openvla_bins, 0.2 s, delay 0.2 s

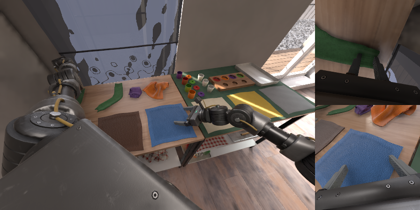R 137 61 653, -65 7 76, 57 -62 54, 110. L -580 -112 841, 0 66 75, -24 -73 64, 31. Base. Head 34 49. Camera 1295, 0 -66 -75

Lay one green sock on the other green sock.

128 128 128 128 128 128 255 128 128 128 128 128 128 73 128 128 128 128 128
